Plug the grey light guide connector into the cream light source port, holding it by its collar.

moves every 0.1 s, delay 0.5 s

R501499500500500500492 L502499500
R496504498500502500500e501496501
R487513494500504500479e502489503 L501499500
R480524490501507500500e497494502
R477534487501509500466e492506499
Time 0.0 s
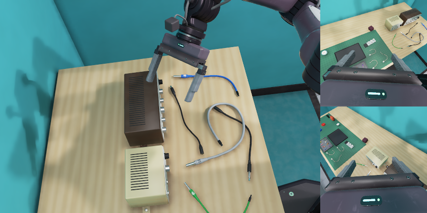C555 R484664373456566439420503560110e577656431 L547664235435567536549500587110e662641204

R482541486500510500500e497512497
R492545487501511500482e506513496
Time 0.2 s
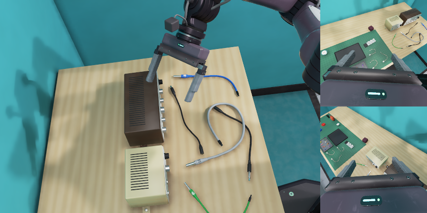C555 R483665373455566440421503561110e577655431 L547663235436567536549500587110e662641204

R502539491501510501500e512512495
R509527495500507501500e516491501
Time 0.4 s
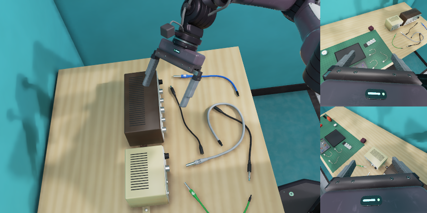C555 R479671370453567443424503565096e576653431 L547664235436567536549500587110e661641204

R511521497500505500500e515462509
R512521497501505500500e509452509
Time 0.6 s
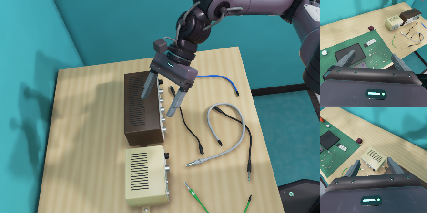C555 R475677368450567445428503569076e575654431 L547664235436567536549500587110e661641204

R514524497501506500486e504455505
R522530497500508500500e502453502
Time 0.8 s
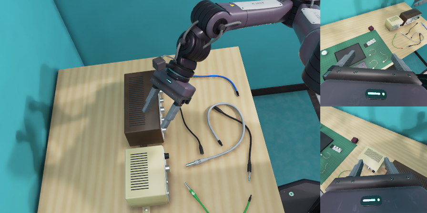C555 R474689365445568451435502576063e578658430 L546663235436567536549500587110e661641204

R530535499500509500487e502458500
R535536500500510500500e500473499
